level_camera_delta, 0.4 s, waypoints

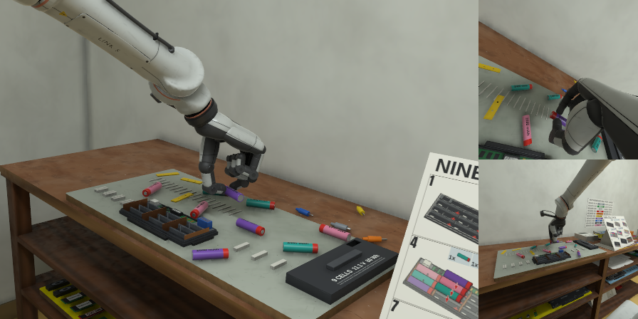R -4 366 1009, 2 100 2, 83 -2 55, 2, tips 25 49 155, 26 82 157, 9 64 89, -14 61 80, -31 59 73. Base. Camera 437, 1 28 96, 100 -5 0

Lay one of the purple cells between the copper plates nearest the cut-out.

R475500496498545500498t501509496i501492496m500499500r499500500l501499500
